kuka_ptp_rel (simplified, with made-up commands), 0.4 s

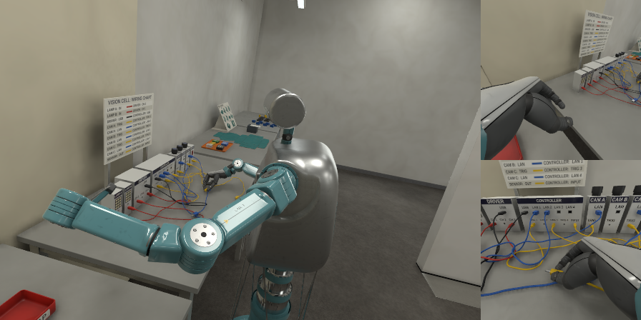R joints -3 37 20 99 75 -57 10, 458 -385 26, 16 65 -74, 97 -24 1, 0, tips 16 38 124, 17 58 125, 7 44 65. L joints 65 65 -39 66 118 -82 -11, 517 402 232, -23 -63 -74, -94 34 0, 12, tips 15 -28 125, 15 -66 125, 6 -43 74. Torso joints 296. Base. Camera 50 1013 694, 16 -94 -31, -97 -22 14

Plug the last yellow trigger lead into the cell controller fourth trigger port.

R: PTP_REL {A1 -0.18, A2 2.30, A3 1.83, A4 4.11, A5 -0.17, A6 -2.45, A7 5.08}
R: SET_middle({middle_x 0.0, middle_y 0.6, middle_z -1.1})
L: GRIP(12.0)
